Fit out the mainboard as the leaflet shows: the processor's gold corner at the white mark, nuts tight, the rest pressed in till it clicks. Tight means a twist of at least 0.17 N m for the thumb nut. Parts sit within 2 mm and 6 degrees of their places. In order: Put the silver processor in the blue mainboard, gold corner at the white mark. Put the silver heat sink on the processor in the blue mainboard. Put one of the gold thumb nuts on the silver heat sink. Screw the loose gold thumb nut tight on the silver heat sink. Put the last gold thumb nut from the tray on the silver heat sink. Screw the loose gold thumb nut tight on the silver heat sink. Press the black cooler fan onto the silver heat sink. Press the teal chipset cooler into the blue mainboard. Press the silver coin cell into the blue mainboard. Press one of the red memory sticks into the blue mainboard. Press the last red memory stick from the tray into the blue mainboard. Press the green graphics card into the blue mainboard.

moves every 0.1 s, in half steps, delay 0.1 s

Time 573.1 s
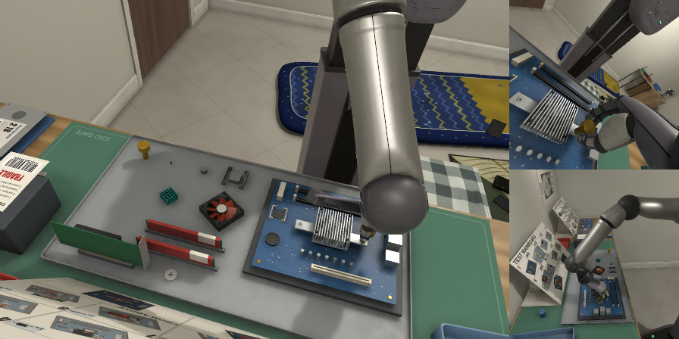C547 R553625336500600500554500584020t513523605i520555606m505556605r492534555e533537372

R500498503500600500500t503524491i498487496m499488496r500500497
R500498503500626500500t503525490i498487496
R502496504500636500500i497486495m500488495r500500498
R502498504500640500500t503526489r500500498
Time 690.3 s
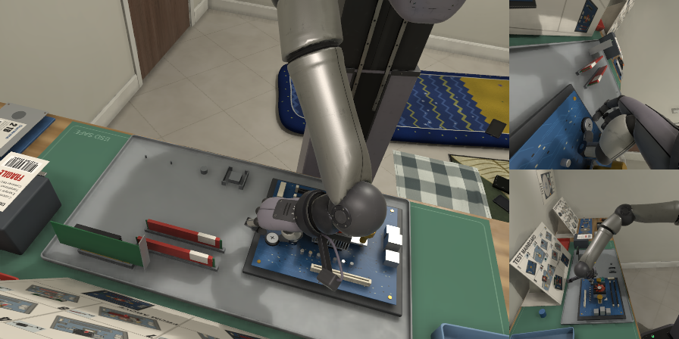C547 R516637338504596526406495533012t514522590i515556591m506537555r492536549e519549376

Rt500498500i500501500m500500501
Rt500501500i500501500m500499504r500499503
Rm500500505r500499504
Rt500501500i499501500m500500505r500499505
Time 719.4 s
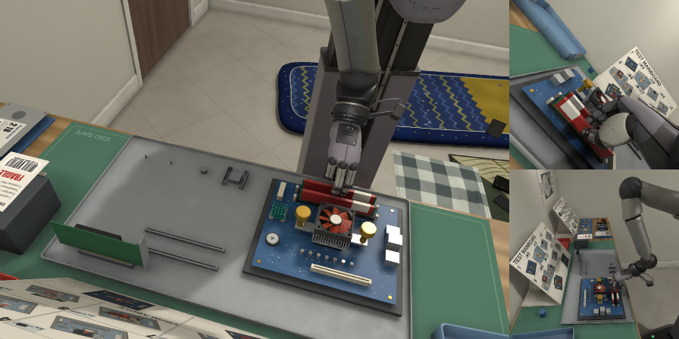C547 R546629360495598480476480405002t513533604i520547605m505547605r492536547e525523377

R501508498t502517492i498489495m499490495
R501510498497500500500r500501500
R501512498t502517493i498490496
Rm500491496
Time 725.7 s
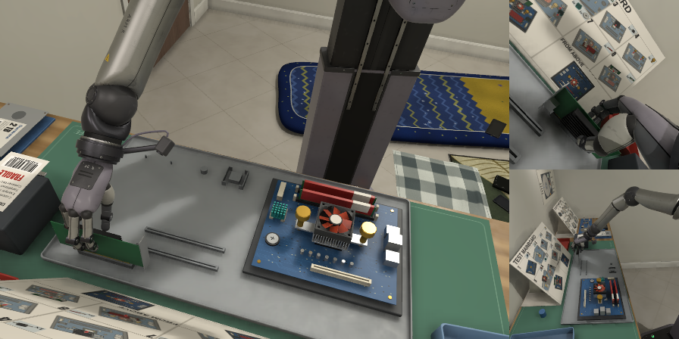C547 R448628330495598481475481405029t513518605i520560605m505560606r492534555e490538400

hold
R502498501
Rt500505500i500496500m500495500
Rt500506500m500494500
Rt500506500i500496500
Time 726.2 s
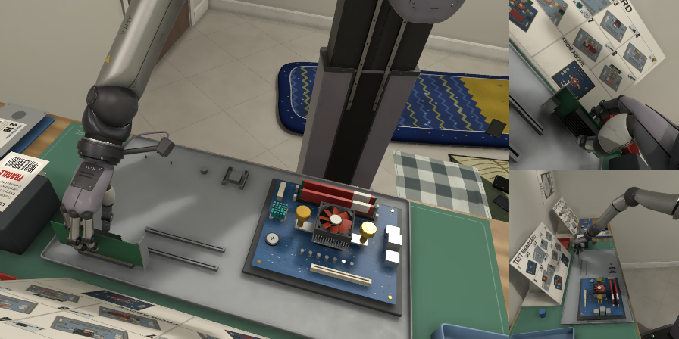C547 R448628330495598481475481405025t513520605i520559605m505558606r492534555e490538400

Rt500505500i500496500m500494500
Rt500505500i500496500m500494500
Rt500505500i500496500m500494500
Rt500505500i499495500m500499499
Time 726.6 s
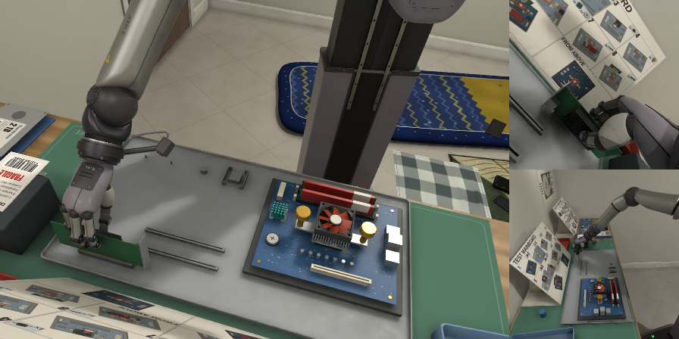C547 R448628330495598481475481405013t513527605i520554605m505551606r492534555e490538400

Rt500501500i500495500
Rt500502499i500497500m500498499
R502496501t500506498i500499499m500494498
R502492501t501511497i499498499m500493498r500500498
R502484501
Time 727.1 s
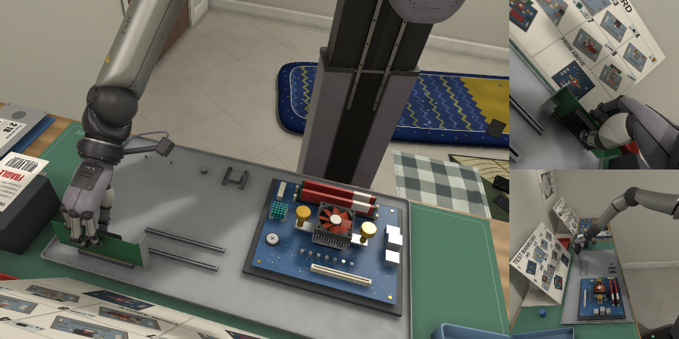C547 R448628330495598481475481405010t513528605i520551605m505550606r492534555e490538400

R503476502r500500497
R503470502i499497499
R503468502t500509497r500500498
R502476501
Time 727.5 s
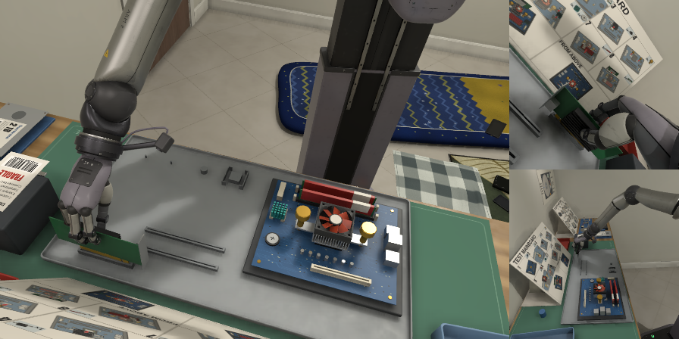C547 R448626330495598481475481405009t513529605i520551605m505550606r492534552e490536401

R502486501501500498500r500500498
hold
hold
Rr500501498
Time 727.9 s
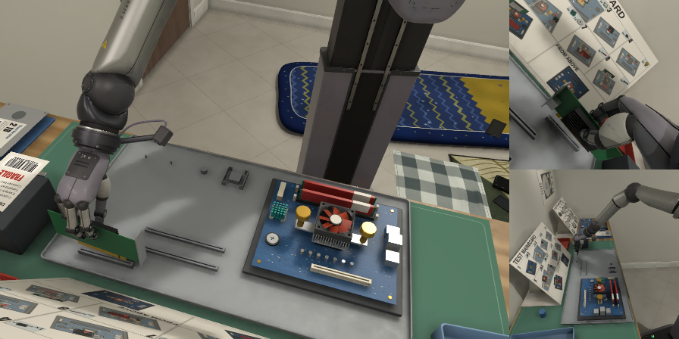C547 R448623330495598482474481405009t513529605i519551605m505550606r492534550e490534401

hold
R513492500e494494511
R531484499
R554478497r500501499
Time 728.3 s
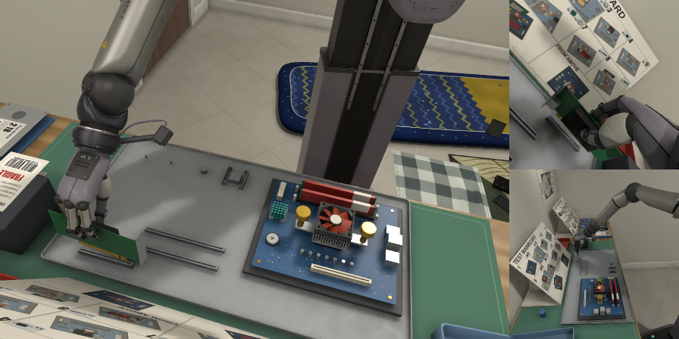C547 R449623330495598482475481405009t513529605i519551605m505550606r492535548e490533401

R578476495500498500500e491464531
R599478494501496498500e516450500
R619480492502496497500e552434457
R631482492504496498500e584424429
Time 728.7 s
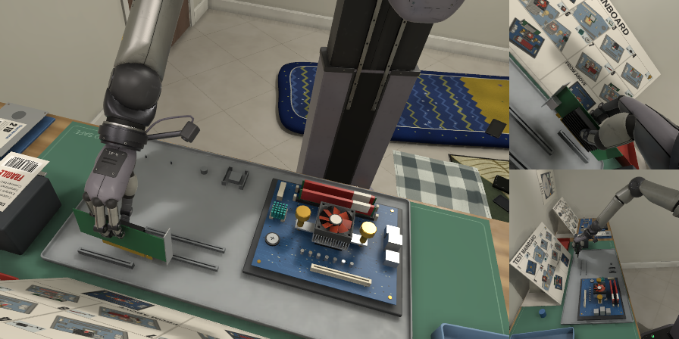C547 R461619329496598482475481405009t513529605i519551605m505550606r492536548e489528405

R639482492e602428423
R640484494503498500500
R640486494
R640486494501498498500
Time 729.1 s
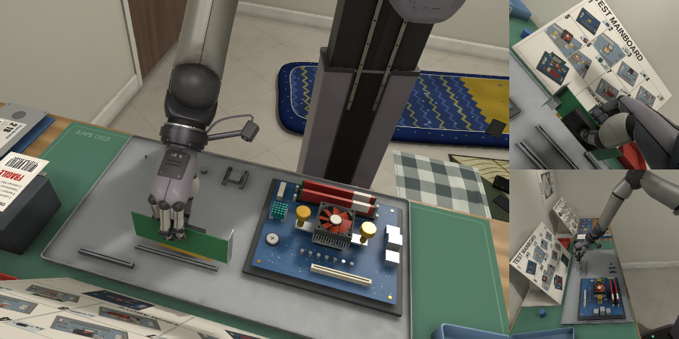C547 R483617327497599483477483404009t513529605i519551605m505550606r492536548e505516393

R641488492502498497500
R643490491
R643494491504498498500
R643496491504496498500
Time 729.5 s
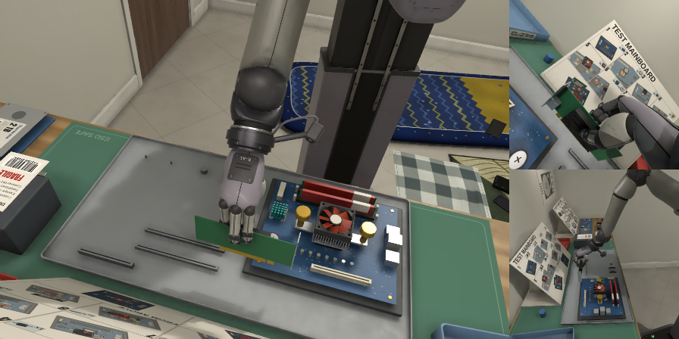C547 R506615325498599484478484404009t513529605i519551605m505550606r492536548e523510385

R640500491
R633504493
R617510494501498498500
R598514496501498498500
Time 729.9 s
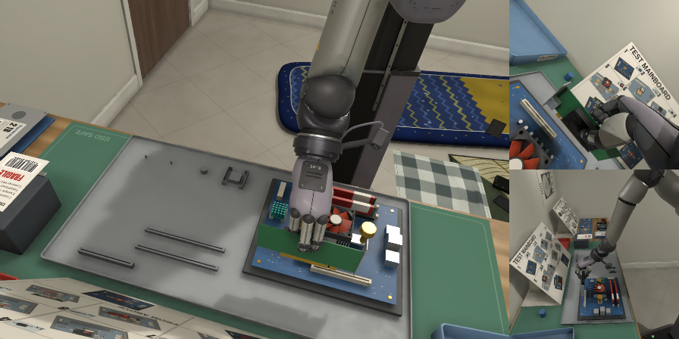C547 R529616324499599486479486403009t513529605i519551605m505550606r492536548e543508381

R568520498
R544522499
R521518499t499508497i500497499r500501499
hold
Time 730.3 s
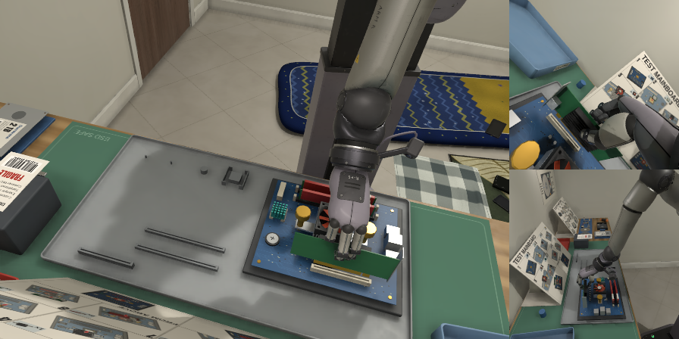C547 R540619323500599487480487403009t513529605i519551605m505550606r492536548e554511379

hold
hold
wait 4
R500500503500502500500
R500502503500506500500
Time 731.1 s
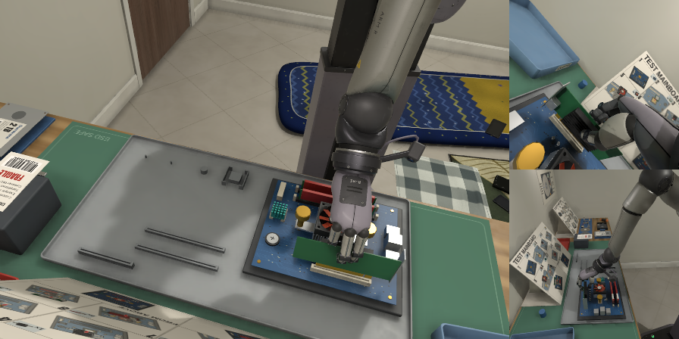C547 R541620323500599487480487403009t513529604i520551605m505550606r492537547e555512379

R500504503
R502506501
R502506501
R502504501
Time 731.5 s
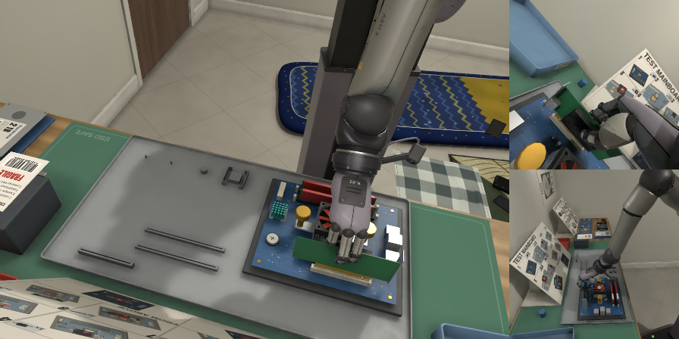C547 R541621323500599487477487403009t513529604i520551605m505550606r492537547e556513378

R502504501
R502504501
R502506501
R502506501
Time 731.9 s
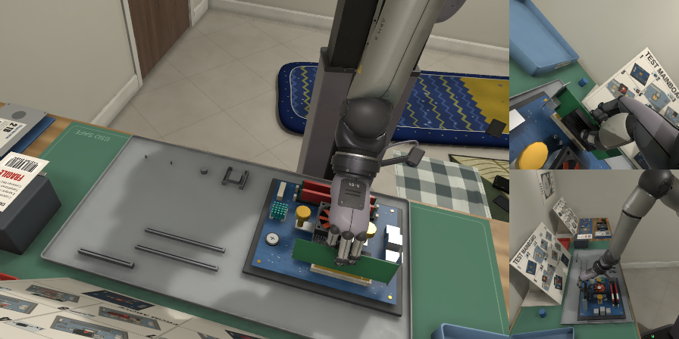C547 R541622323500599487477487404009t512529604i520551605m505550606r492537547e556514378

hold
hold
hold
hold
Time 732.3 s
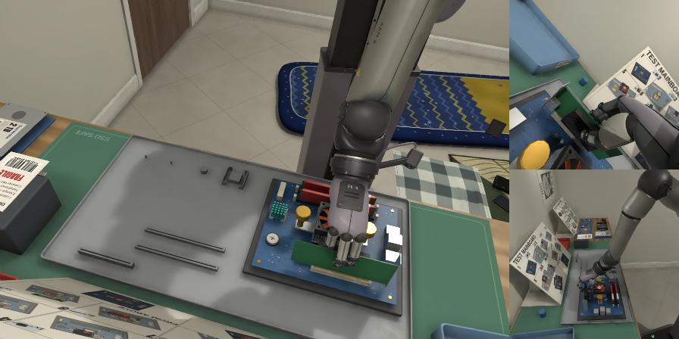C547 R540623323500599487477487403009t512529604i520551605m505550606r492537547e556515377

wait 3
R502500501t501511497i500496499m500494498
R502502501t502519493i499493497m499490495r500499501
R502504501t502524490i498490496m499488494
R502506501t502523490
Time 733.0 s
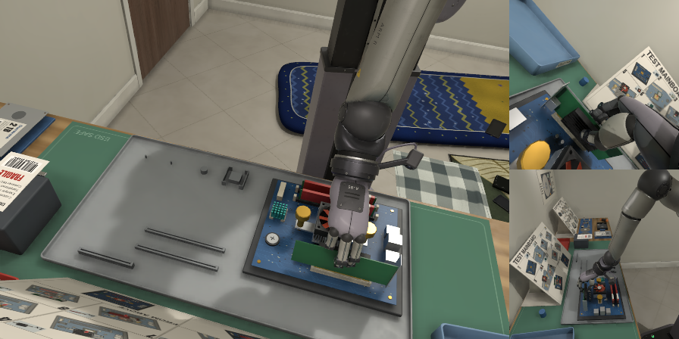C547 R541623323500599487477487403008t513529604i520550605m505549606r492537547e556515377

R502508501t502522491
R502510501t502522491r500501499
hold
hold
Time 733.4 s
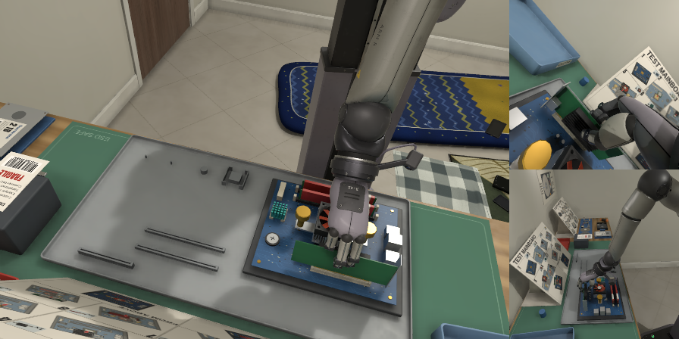C547 R541624323500599486477487404007t512530604i519550605m505549605r492536547e556515377

R502508501
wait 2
R502502501
R502496501
hold
R502494501
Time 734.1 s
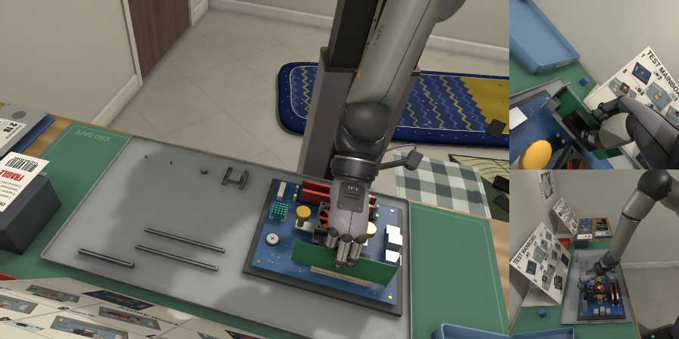C547 R541624323500599487477487404008t512530604i519550605m505549605r492537547e556515377

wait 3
Rt502521492i499492497m500489495
hold
hold
R502498501t502520492
Rt501515495i499494498m499492497
R502500501t500505498i500498499m500497499
Rt500499500i500501500m500501500
Rt500498500i500502500m500502500
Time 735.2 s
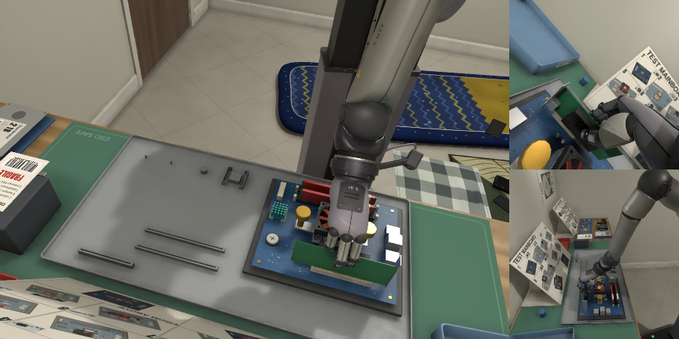C547 R541624323500599487477487404009t512529605i520551605m505550606r492537547e556515377

Rt500497500i500503500m500504500
Rt500496500i500504500m500504500
Rt500494499i500505500m500506499r500499504
Rt500495500i500503501
Rt500497500r500499504
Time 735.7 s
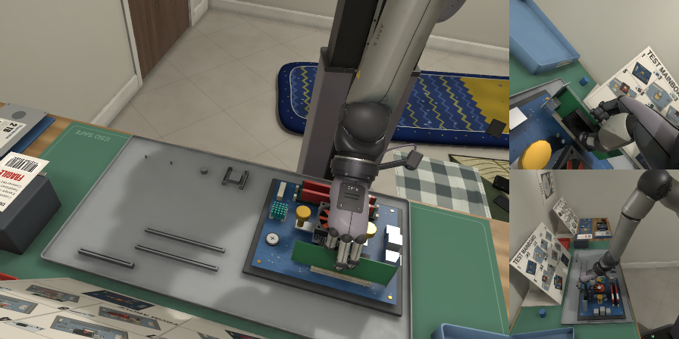C547 R541624323500599487477487403018t512524605i520555605m505555606r492536547e556515377

Rm500501500r500499504
Rr500499504
Rr500499504
hold
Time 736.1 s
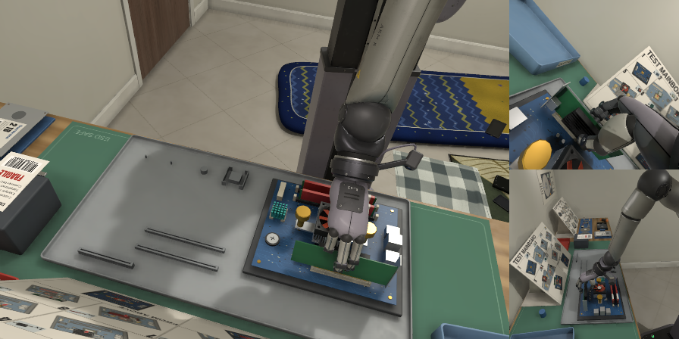C547 R541624323500599487477487403024t512521604i520557606m505558605r492535553e556515377

hold
R499480504i500501500
R493460509499500502500
R481436521495502503500
